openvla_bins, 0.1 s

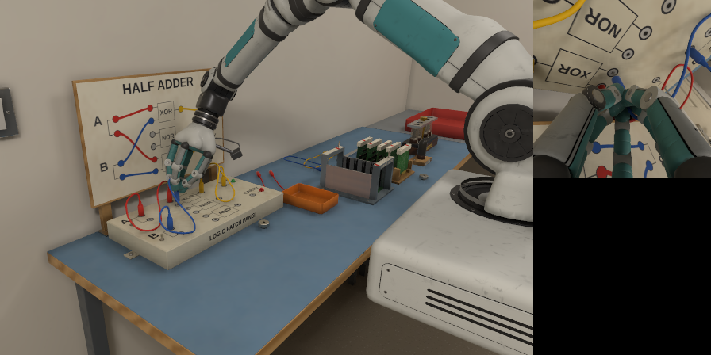R -205 18 943, -37 93 -2, -72 -30 -62, 8, tips 0 -10 149, 5 1 144, 7 12 149, -7 10 149, -4 1 144. Base. Camera 440, 1 -94 -35

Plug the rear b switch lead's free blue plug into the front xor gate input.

128 129 128 128 128 128 0 128 128 128 128 128 128 128 128 128 128 128 128 128 128 128 128 128 128
